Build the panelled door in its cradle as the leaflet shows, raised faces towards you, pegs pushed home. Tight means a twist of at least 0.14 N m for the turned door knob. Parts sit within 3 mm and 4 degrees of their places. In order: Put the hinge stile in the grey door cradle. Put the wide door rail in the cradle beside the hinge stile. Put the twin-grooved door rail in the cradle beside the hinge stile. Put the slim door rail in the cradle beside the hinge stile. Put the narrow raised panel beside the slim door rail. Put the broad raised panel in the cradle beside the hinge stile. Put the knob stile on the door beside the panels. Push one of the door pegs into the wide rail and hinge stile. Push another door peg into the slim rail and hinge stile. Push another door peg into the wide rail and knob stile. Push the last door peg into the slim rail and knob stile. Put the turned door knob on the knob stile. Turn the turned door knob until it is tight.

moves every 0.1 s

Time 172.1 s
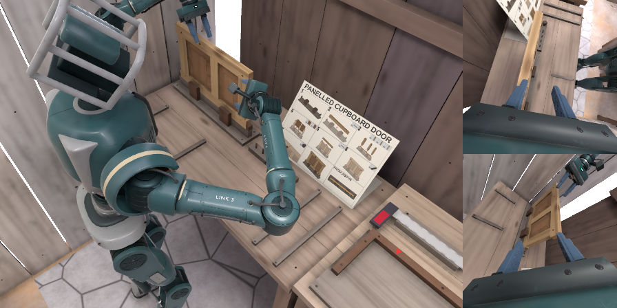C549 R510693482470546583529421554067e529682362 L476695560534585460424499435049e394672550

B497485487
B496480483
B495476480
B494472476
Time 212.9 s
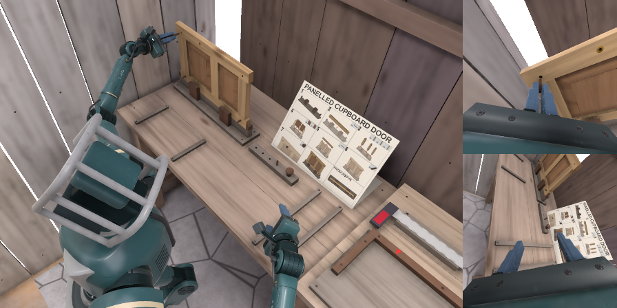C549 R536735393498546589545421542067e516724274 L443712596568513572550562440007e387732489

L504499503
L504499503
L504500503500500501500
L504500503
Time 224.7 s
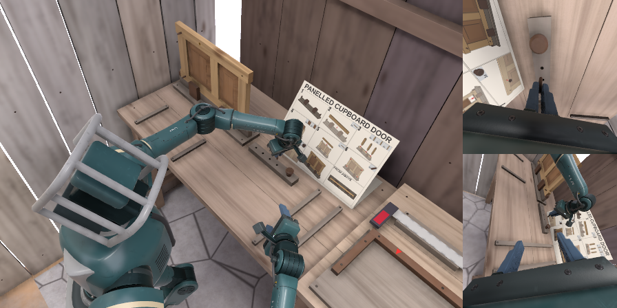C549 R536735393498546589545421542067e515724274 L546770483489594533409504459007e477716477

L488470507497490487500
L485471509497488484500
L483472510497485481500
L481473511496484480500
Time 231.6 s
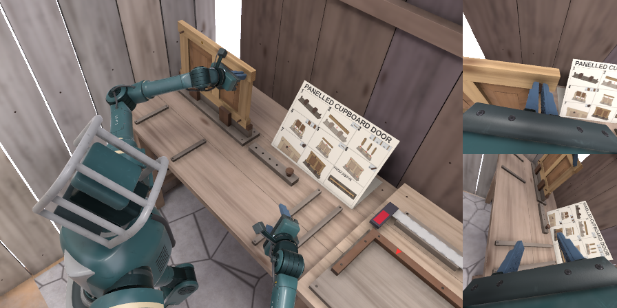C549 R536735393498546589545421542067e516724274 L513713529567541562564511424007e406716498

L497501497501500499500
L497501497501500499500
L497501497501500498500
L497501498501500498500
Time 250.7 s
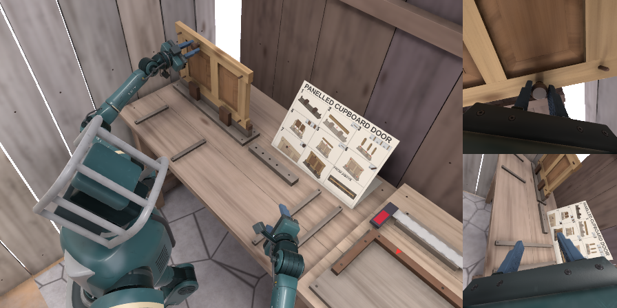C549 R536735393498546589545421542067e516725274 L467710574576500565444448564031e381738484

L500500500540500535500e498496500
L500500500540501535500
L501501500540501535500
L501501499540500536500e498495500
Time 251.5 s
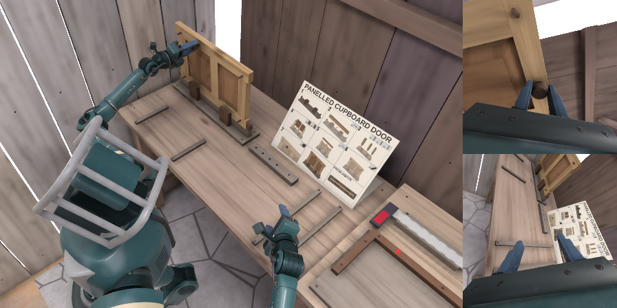C549 R536735393498546589545421542067e516725274 L467709574576499565527409467031e379735484

L501503500540500536500e499497500
L501503500539500537500
L501504500539500537500
L500504500539500536500e499498500
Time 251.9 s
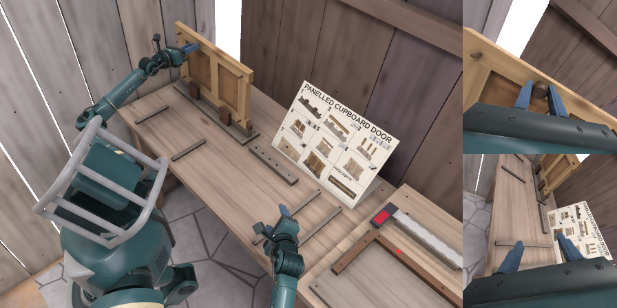C549 R536735393498546589545421542067e516725274 L467709574576499565563475427031e378733484

L500504501539500536500
L501503501540500536500
L500503501540500536500e499497500
L500503501540500536500
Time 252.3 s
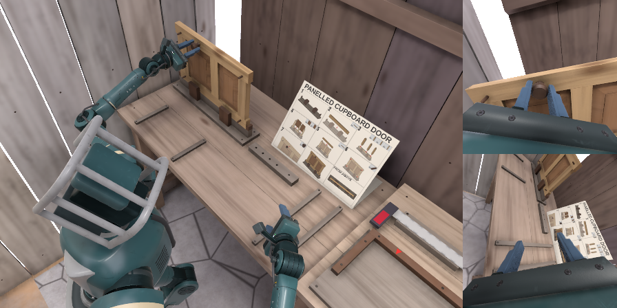C549 R536735393498546589545421542067e516725274 L468709574576500565557550435031e378732484

L499503502540500536500e500500500
L499503502539500535500
L499503502539500535500
L499502501540500536500e500499500
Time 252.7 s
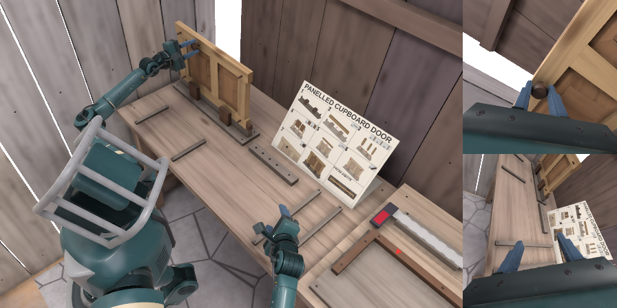C549 R536735393498546589545421542067e516725274 L468710574576500565518596480031e378731484

L499502501540500536500
L499502501540500536500
L499501501540500536500e500500500
L499501501539500535500
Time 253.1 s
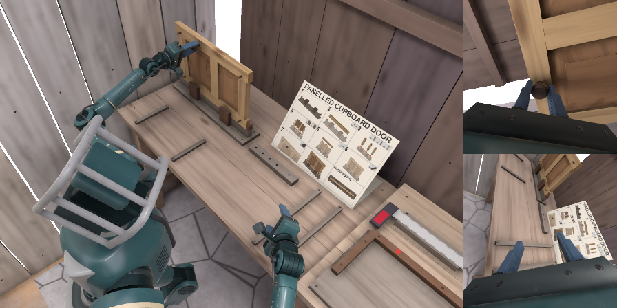C549 R536735393498546589545421542067e516724274 L468710574576500565468587537031e378731484

L499500501539500535500
L499500501537500533500e499497500
L500500501524500521500
L500500501509500508500
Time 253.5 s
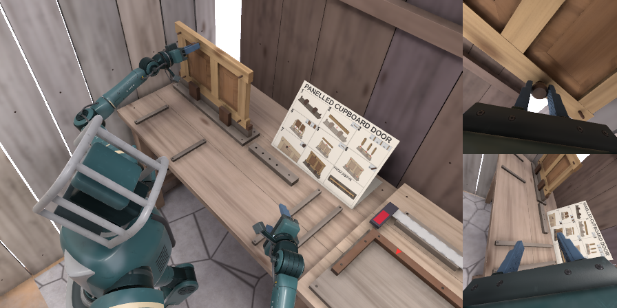C549 R536735393498546589545421542067e516725274 L468710574576500565442547567031e378731484

L499499501502499502500
hold
hold
L499500500483499485512
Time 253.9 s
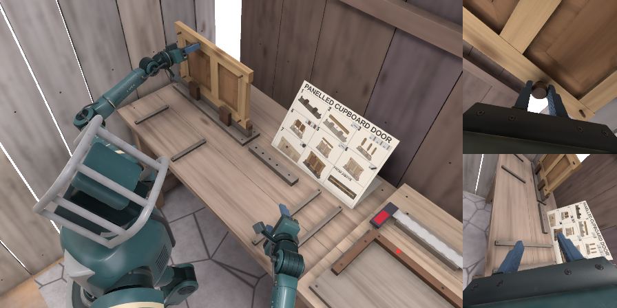C549 R536735393498546589545421542067e516724274 L468710574576501565442546567031e378730484

L499499500466499470500e501503500
L499500501458499464500
L500501501458500463500
L500501500458500463500e500501500
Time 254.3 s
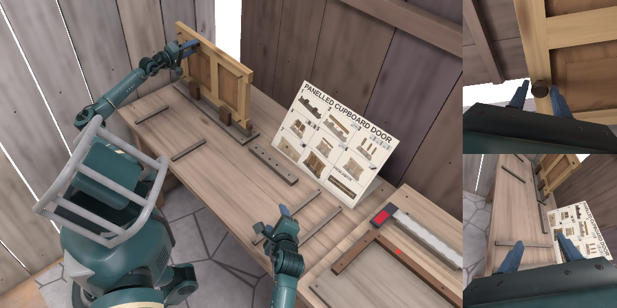C549 R536735393498546589545421542067e516724274 L467710574576500565476593527043e378731484

L500500500458499463500
L500500500457499464500e501502500
L501500500458500464500
L500500500458500463500
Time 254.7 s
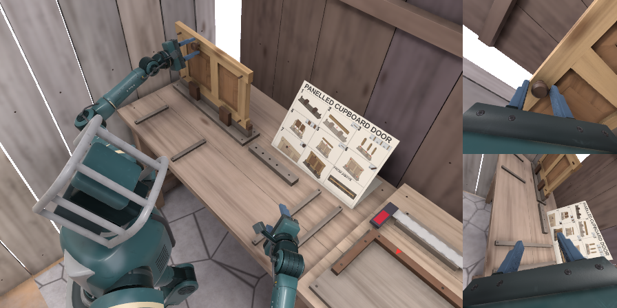C549 R536735393498546589545421542067e516724274 L467710574576501565534585460043e378732484

L500500500458499463500e500501500
L500500500458499463500
L500500500458500463500
L500500500458500463500e501503500
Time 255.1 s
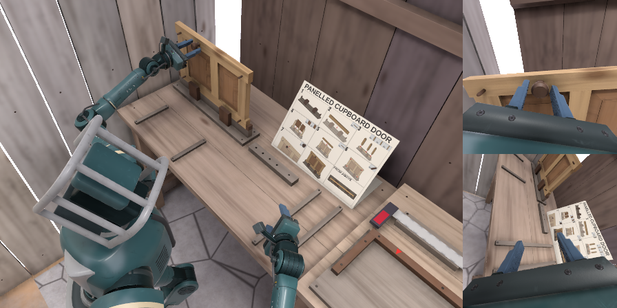C549 R536735393498546589545421542067e516725274 L467710574576500565564520426043e378732484

L500500500458500464500
L500500500458499464500e501503500
L500500500458499463500
L500500500458500463500
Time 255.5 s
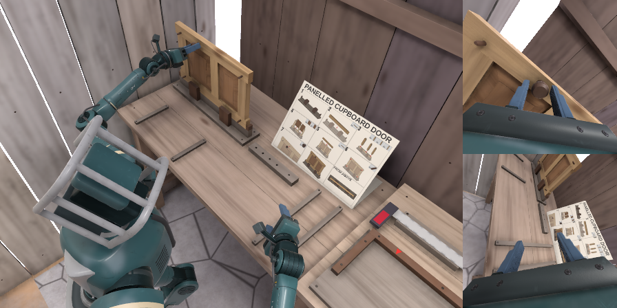C549 R536735393498546589545421542067e516725274 L467710574575500566554443438043e379733484

L500500500458500463500e502502501
L500500500458499464500
L500500500458499464500e502504500
L500500500457500463500
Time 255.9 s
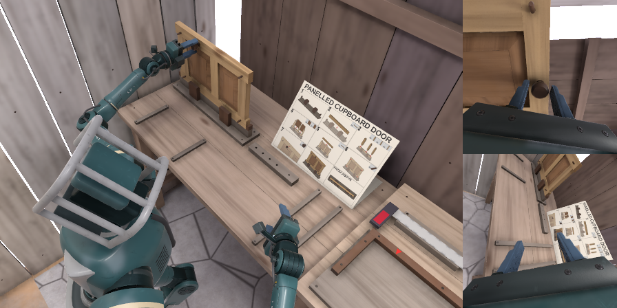C549 R536735393498546589545421542067e516724274 L467710574575500566510401489043e379734484

L500500500457500463500
L500501500458500464500e502505500
L500500500458499464500
L500500501458499463500
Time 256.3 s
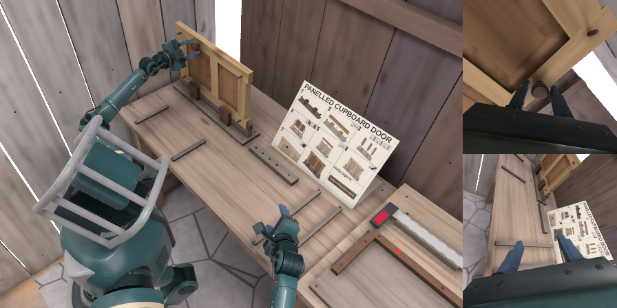C549 R536735393498546589545421542067e516725274 L467710574575501566459422547043e380736484

L500500500458500463500e503506500
L500500500458500463500
L500500500460499466500
L500500499475500479500
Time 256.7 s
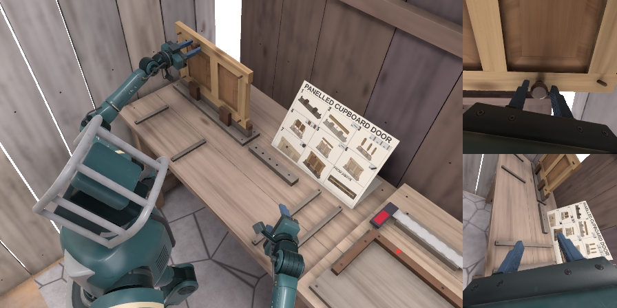C549 R536735393498546589545421542067e516724274 L467710574575501566435487575043e381737484

L500500499491500492500
Le502504500
L500500500500500500500
hold
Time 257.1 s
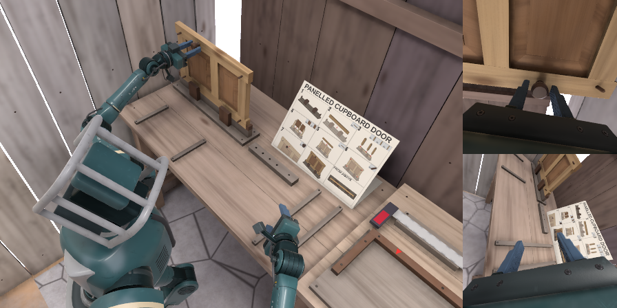C549 R536735393498546589545421542067e516724274 L467710574576500566435491575043e381738484

L500500500503500502479
L500500501517500515500
L500500501532500528500
L500500500540501534500e498496500
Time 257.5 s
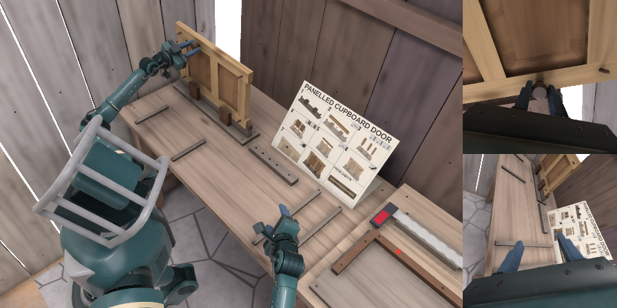C549 R536735393498546589545421542067e516724274 L467710574575500566443452566031e381737484

L500500500541501536500
L500500500541500536500
L500500500541500536500e499498500
L500501500541500536500
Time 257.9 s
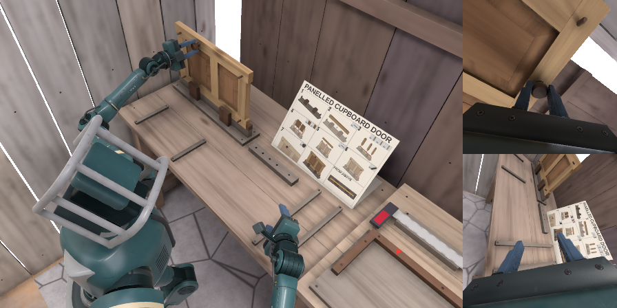C549 R536735393498546589545421542067e516724274 L467710574575500566482404520030e380735484

L500501500541500537500
L500501500541500537500e499495501
L500501500541501537500
L500502501541501537500e500500500
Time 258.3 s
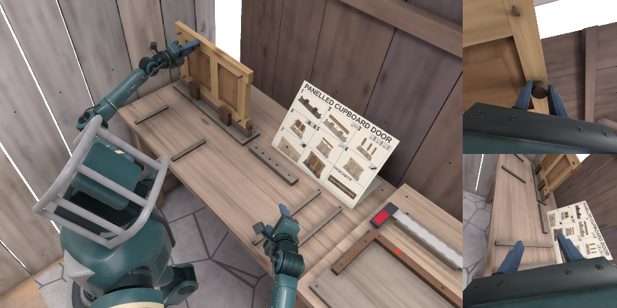C549 R536735393498546589545421542067e516724274 L467709574576500565533414461030e379734484

L500502501541500537500
L500502501540500536500
L500502500541500536500
L500502501541500537500e499497500
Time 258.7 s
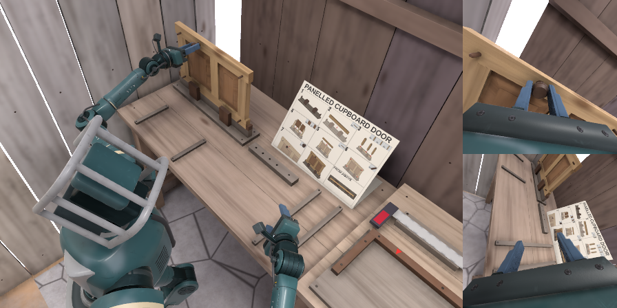C549 R536735393498546589545421542067e516725274 L468709574576499565563476426030e379733484

L500502501541499537500
L500502501541500537500e500499500
L499502501541500536500
L500501501541500536500
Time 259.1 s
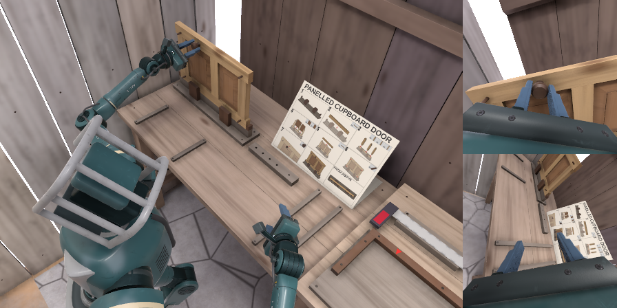C549 R536735393498546589545421542067e516724274 L468710574576500565555553436030e379732484

L499501501541500536500e499498500
L500501501541500536500
L499501501541500536500e500500500
L500501501541500537500
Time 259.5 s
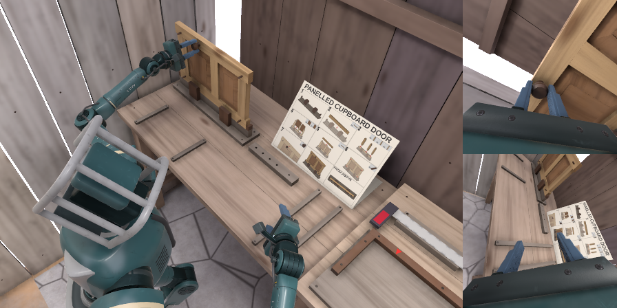C549 R536735393498546589545421542067e516724274 L468710574576500565514598484030e378731484

L499501501541500536500
L500501501541500536500e500500500
L499500501541500537500
L500500501541500537500
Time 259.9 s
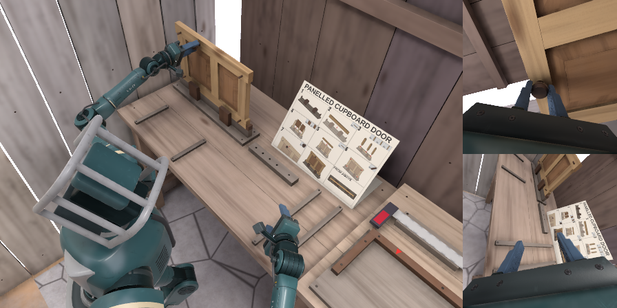C549 R536735393498546589545421542067e516725274 L468710574576500565469588535030e378731484

L499500501539500534500e500500500
L499500501525500521500
L499500501509500508500
hold
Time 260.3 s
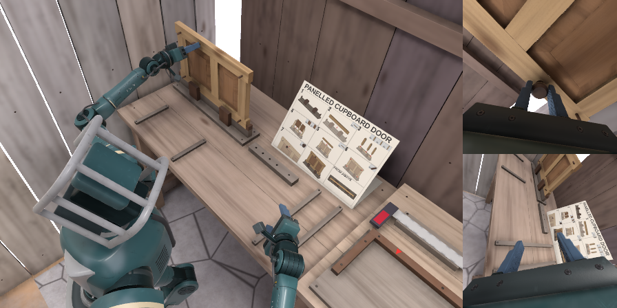C549 R536735393498546589545421542067e516725274 L468710574576500565446556563030e378731484

hold
L500500501483499485512
L500500501465499470500
L500500500458500464500e501502500
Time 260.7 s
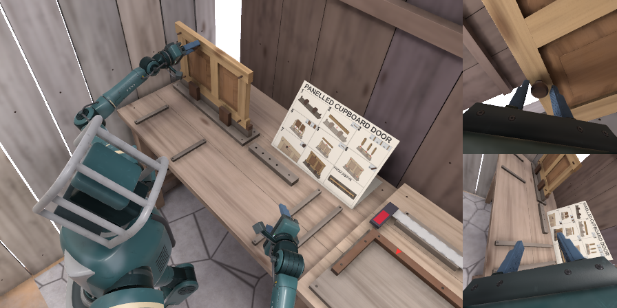C549 R536735393498546589545421542067e516725274 L468710575576501565465585540042e378730484

L500500500458500463500
L500500500457499463500e501503500
L500501500457499463500
L501500499458499463500
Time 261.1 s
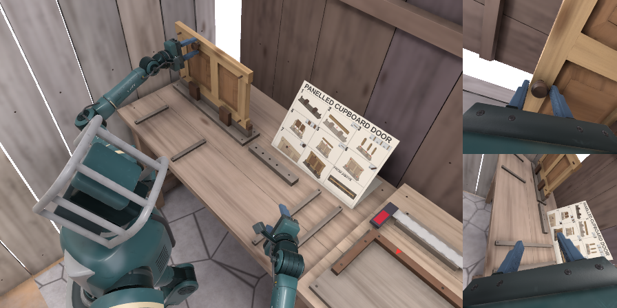C549 R536735393498546589545421542067e516725274 L468710575575501566517596480042e378731484

L500500500458500463500
L500500500458500463500e501503500
L500500500457499463500
L500500500457499463500e501503500
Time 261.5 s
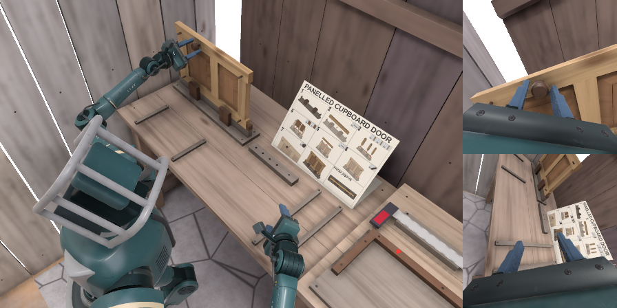C549 R536735393498546589545421542067e516725274 L468710574576501566554555437042e378731484

L500500500458500463500
L500500500458500463500
L500500500457499463500e501502500
L500500500457499463500
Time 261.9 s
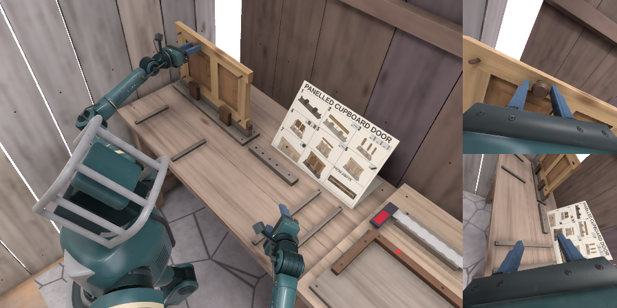C549 R536735393498546589545421542067e516724274 L468710574576501566562466429042e379732485

L500500500458499463500
L500501500458499463500e501503500
L500500500457500463500
L500500500457500463500
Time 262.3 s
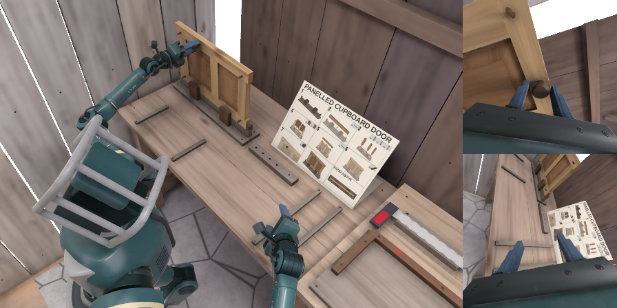C549 R536735393498546589545421542067e516724274 L468710574576500566532413463042e379734485

L500500500458500463500e501503500
L500500500458499463500
L500501500457499463500e502505500
L501500499457500463500
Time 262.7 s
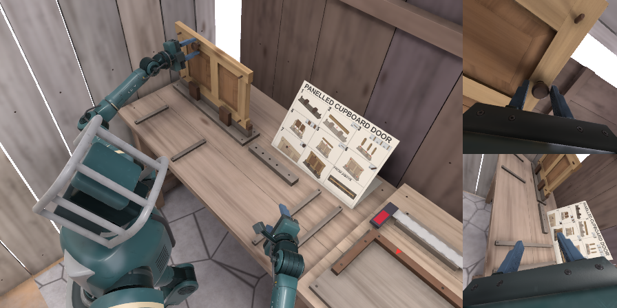C549 R536735393498546589545421542067e516724274 L468710574575500566473409531042e380735485

L500500500457500463500
L500500501458499463500e503504501
L501500500458499463500
L501500499457500463500
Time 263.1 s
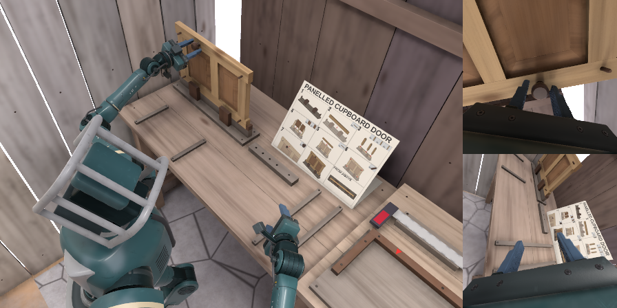C549 R536735393498546589545421542067e516724274 L468710574575500566440458568042e381736485

L500500500460500466500e503506500
L499500500475500478500
hold
hold
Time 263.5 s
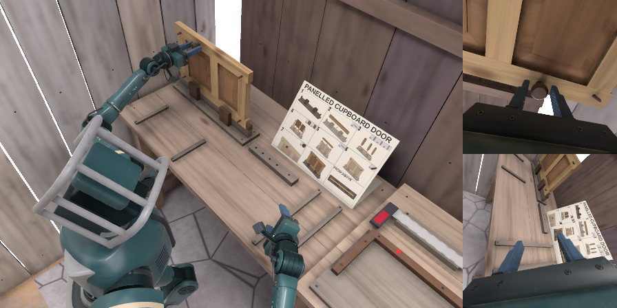C549 R536735393498546589545421542067e516725274 L468710574576500565435507575042e382738485

L500499500500500500500
hold
hold
L500500500516500514479
L500500500533500529500
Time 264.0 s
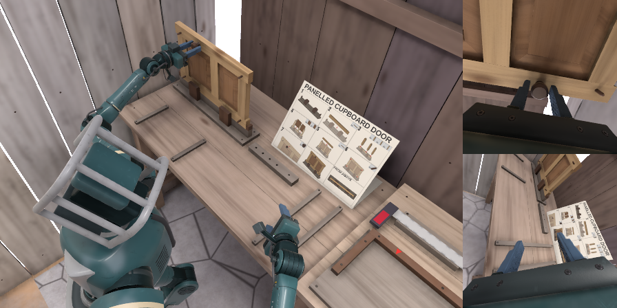C549 R536735393498546589545421542067e516725274 L468710574576500566435496575039e381738485

L501500500540500535500e498495500
L501501500540501535500
L500501500540501535500
L500501500540501535500e498497500
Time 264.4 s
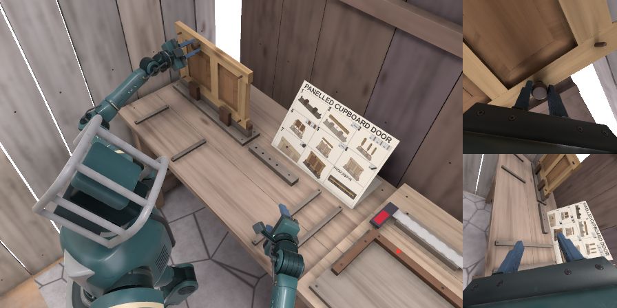C549 R536735393498546589545421542067e516724274 L468710575575500566455428552031e380735485

L501501500540500536500
L501501500540500536500e499498500
L501501499540501536500
L500502500539501536500
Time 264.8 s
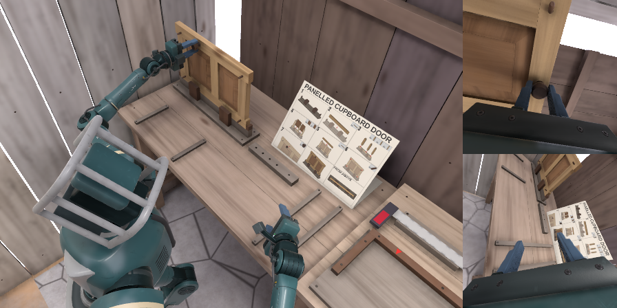C549 R536735393498546589545421542067e516725274 L468710575575499566507401491031e380734485

L500502500539500536500e499497500
L501502500540500536500
L500502500540500536500
L500503500539500536500e499498500
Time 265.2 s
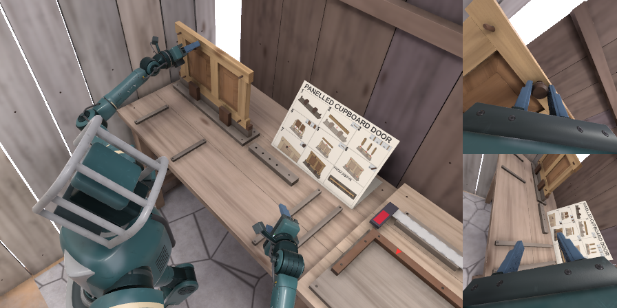C549 R536735393498546589545421542067e516724274 L468709574576499565551438440031e379733485

L500503500539500536500
L500503501539500536500
L500502501539500536500e500499500
L500502501540500536500
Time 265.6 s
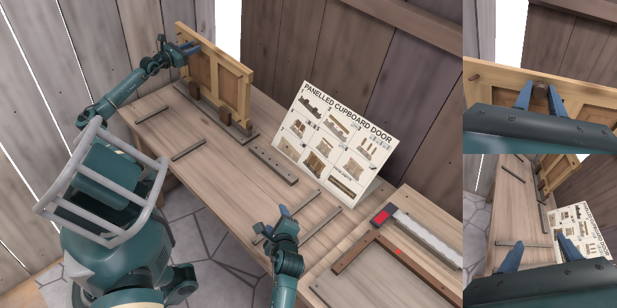C549 R536735393498546589545421542067e516725274 L468710574576500565565511425031e379732485

L500502501540500536500
L500502501540500535500
L500502501540500535500e500500500
L499502501540500535500
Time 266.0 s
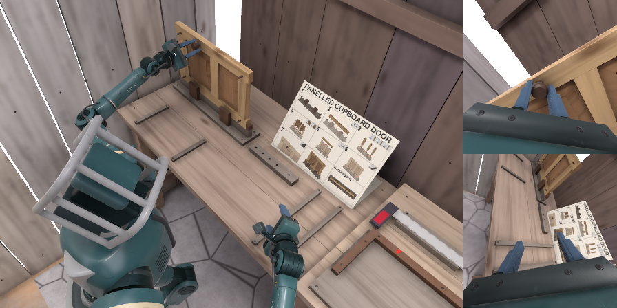C549 R536735393498546589545421542067e516725274 L468710574576500565542577452031e379731485

L499501501540500536500
L499501501540500536500e500500500
L500501501540500535500
L499501501540500535500
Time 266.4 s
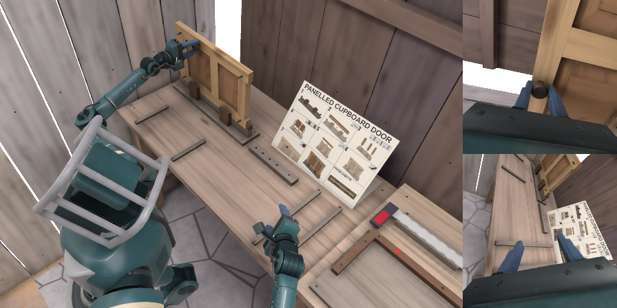C549 R536735393498546589545421542067e516725274 L468710574576500565494600507031e379731485

L499501501540500535500
L499500501540500535500e500499500
L499500501540500536500
L499500501537500533500
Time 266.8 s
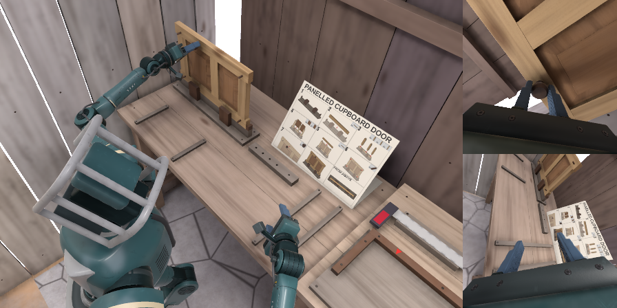C549 R536735393498546589545421542067e516724274 L468710574576500565450564558031e378730485

L500500500524500521500
hold
hold
hold
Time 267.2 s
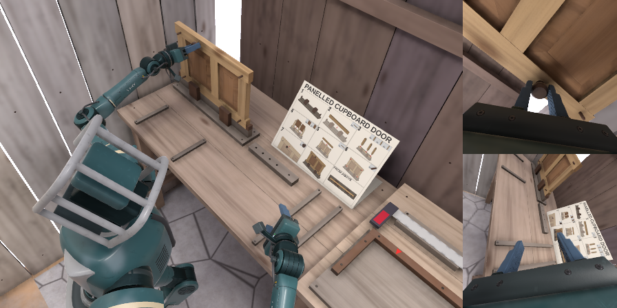C549 R536735393498546589545421542067e516724274 L468710574576500565443549566031e378730485

L500500501483499486512e501503500
L500500501466499471500
L500500500458499464500
L500500500458500463500e500500500
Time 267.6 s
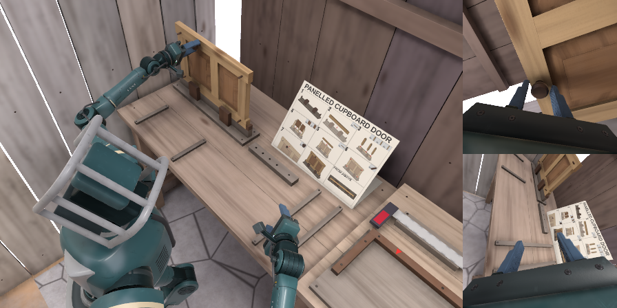C549 R536735393498546589545421542067e516724274 L468710575576501565471590532043e378730485

L500500500458500463500e501503500
L499501500458499464500
L500501500458499464500e500501500
L500500500458499463500
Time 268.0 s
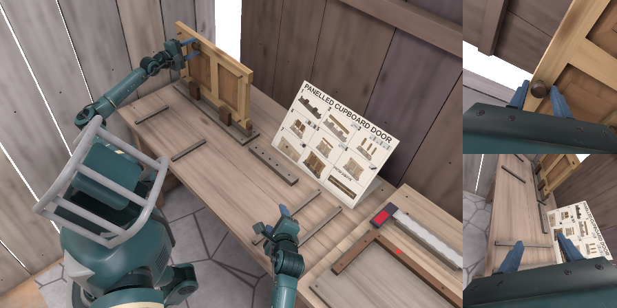C549 R536735393498546589545421542067e516725274 L468710575575501566517596480043e378730485

L500500500458500463500
L500500500458500464500e501503500
L500500500458499464500
L500500500458499464500
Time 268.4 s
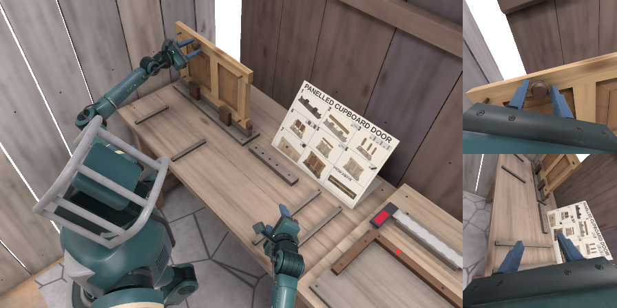C549 R536735393498546589545421542067e516725274 L468710575575501566560538430043e379731485

L500500500459499463500e501503500
L500500500458499463500
L500501500458500463500
L500500500459500464500e501503500
